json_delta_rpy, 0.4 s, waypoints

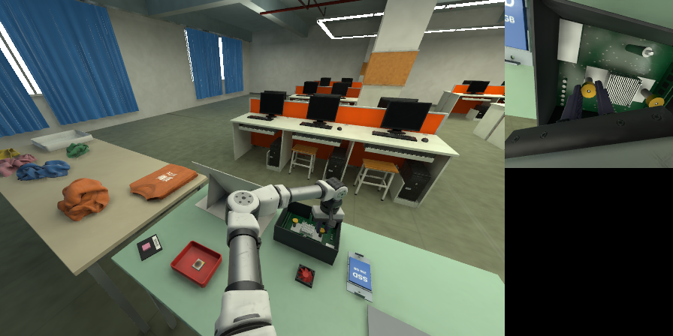R 789 -202 71, 0 0 -100, -11 99 0, 22. Base. Camera 259 15 669, 85 14 -51, 16 -99 0

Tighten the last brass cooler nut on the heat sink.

{"arm": {"position": {"x": 0.0, "y": -0.2, "z": 1.2}, "rotation": {"roll": -0.1, "pitch": 0.0, "yaw": 5.2}, "grip": 0.34}, "base": {"forward": -0.1, "left": 0.0, "turn_left": 0.0}}
